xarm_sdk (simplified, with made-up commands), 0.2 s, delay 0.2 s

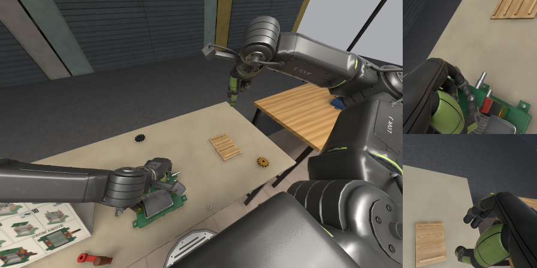R 414 -333 1156, 1 0 -100, 82 -57 1, 38, tips 15 21 124, 23 74 125, 6 73 125, -10 40 66, -21 39 59. L 336 -25 953, 0 0 -100, -82 58 0, 2, tips 20 -34 106, 19 -56 107, 7 -45 63, -10 -43 55, -22 -42 51. Base. Head -28 47. Camera 92 -36 1423, 60 -32 -73, -47 -88 0
right.set_servo_cartesian([414.1, -333.2, 1156.2, 179.7, -0.6, 55.1])
right.set_gripper_position(337)
right.move_thumb(15.3, 20.6, 124.4)
right.move_index(23.4, 73.8, 125.1)
right.move_middle(6.2, 73.5, 125.2)
right.move_ring(-9.6, 40.1, 66.2)
right.move_little(-21.0, 39.5, 59.3)
left.set_servo_cartesian([335.6, -25.2, 953.5, 179.8, 0.0, -125.3])
left.set_gripper_position(17)
left.move_thumb(19.5, -33.6, 106.2)
left.move_index(19.2, -56.3, 107.4)
left.move_middle(6.6, -44.7, 62.8)
left.move_ring(-10.1, -43.2, 55.5)
left.move_little(-22.1, -42.2, 50.7)
base.move(0.0, 0.0, 0.0)
head.move(-28.0, 47.0)

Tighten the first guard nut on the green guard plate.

right.set_servo_cartesian([414.5, -334.9, 1155.7, 179.7, -0.6, 55.1])
right.set_gripper_position(335)
right.move_thumb(15.1, 20.7, 124.4)
right.move_index(23.3, 73.7, 125.0)
right.move_middle(6.2, 74.0, 125.2)
right.move_ring(-9.6, 40.2, 65.8)
right.move_little(-20.8, 39.5, 59.4)
left.set_servo_cartesian([334.8, -29.4, 951.4, 179.4, -0.7, -165.0])
left.set_gripper_position(0)
left.move_thumb(19.7, -38.6, 104.2)
left.move_index(19.8, -52.3, 105.3)
left.move_middle(6.6, -44.8, 62.8)
left.move_ring(-10.4, -42.6, 55.7)
left.move_little(-21.6, -41.8, 51.0)
base.move(-0.1, -0.1, 0.0)
